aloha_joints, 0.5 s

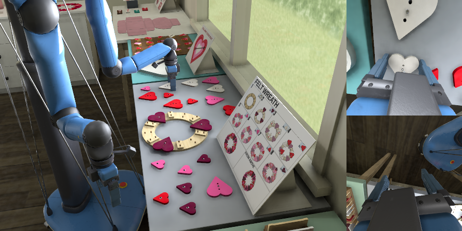R joints 43 -7 120 0 -114 92, 301 -419 67, 0 0 -100, -72 70 0, 90. L joints 43 -3 107 0 -103 -22, 325 441 12, 0 0 -100, 35 -94 0, 82. Torso joints 648. Base. Camera 670 -1087 795, -19 83 -53, 98 19 -4
[0.743, -0.059, 1.865, 0.001, -1.806, -0.385, 0.87, 0.743, -0.115, 2.097, -0.001, -1.985, 1.600, 0.96, 0.648, 0.000, 0.000, 0.000]

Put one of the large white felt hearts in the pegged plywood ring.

[0.643, -0.118, 2.076, 0.001, -1.958, -0.577, 0.87, 0.745, -0.115, 2.097, -0.001, -1.984, 1.599, 0.96, 0.648, 0.000, 0.000, 0.000]
